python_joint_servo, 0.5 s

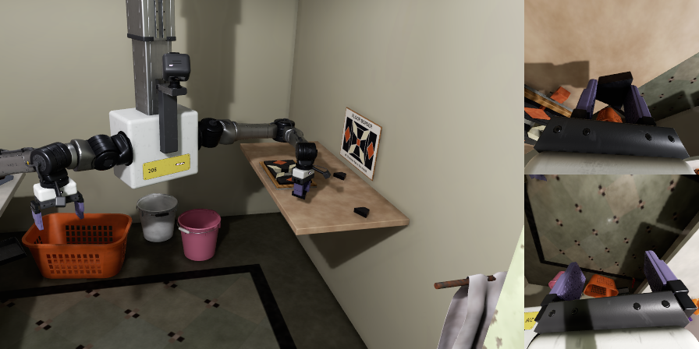R joints 154 84 -135 111 102 -106 26, 378 -492 1046, 0 0 -100, 0 -100 0, 94. L joints 64 81 -63 116 87 -93 45, 411 446 897, 0 0 -100, 21 -98 0, 44. Torso joints 223. Base. Camera 1489 -775 1636, -68 62 -39, 66 75 6
right.servo_j([2.692, 1.469, -2.357, 1.946, 1.784, -1.843, 0.462])
right.gripper.move(0.094)
left.servo_j([1.118, 1.416, -1.102, 2.020, 1.516, -1.616, 0.793])
left.gripper.move(0.044)
torso.move(0.223)
base.move(0.000, 0.000, 0.000)

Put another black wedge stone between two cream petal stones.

right.servo_j([2.693, 1.466, -2.356, 1.944, 1.787, -1.846, 0.462])
left.servo_j([1.060, 1.777, -1.167, 2.144, 1.601, -1.431, 0.944])
left.gripper.move(0.035)
torso.move(0.221)
